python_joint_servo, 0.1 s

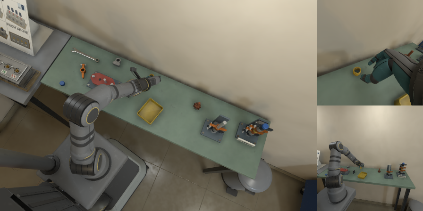R joints -31 26 -26 118 43 -7 22, 561 41 51, 35 36 -87, 71 -71 0, 22, tips 13 15 104, 13 63 106, 6 36 62. Torso joints 532. Base. Camera 138 -218 1084, 29 13 -95, 58 -81 6
arm.servo_j([-0.534, 0.448, -0.462, 2.063, 0.746, -0.120, 0.380])
arm.gripper.move(0.022)
arm.move_thumb(0.013, 0.015, 0.104)
arm.move_index(0.013, 0.063, 0.106)
arm.move_middle(0.006, 0.036, 0.062)
torso.move(0.532)
base.move(0.000, 0.000, 0.000)

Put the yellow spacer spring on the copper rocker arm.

arm.servo_j([-0.543, 0.479, -0.463, 2.035, 0.759, -0.118, 0.385])
arm.gripper.move(0.021)
arm.move_thumb(0.012, 0.016, 0.104)
